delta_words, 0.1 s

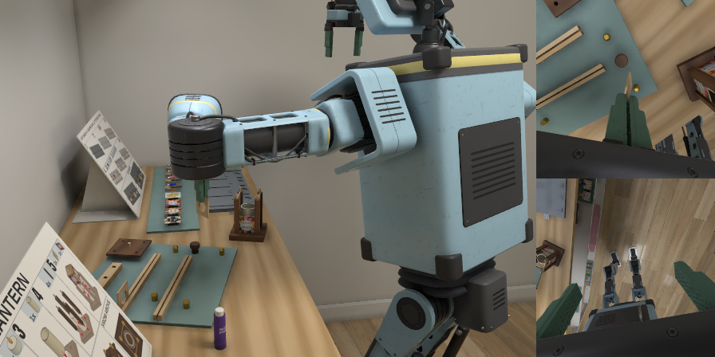R 229 87 1487, 0 100 0, 80 0 60, 110. L -158 412 1098, -1 100 0, 74 0 68, 1. Base. Camera 578, 0 31 95, 100 -1 0

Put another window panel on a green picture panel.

R right 0 L right 21 up 8 away 33 ccw 9 close 1 B500500500
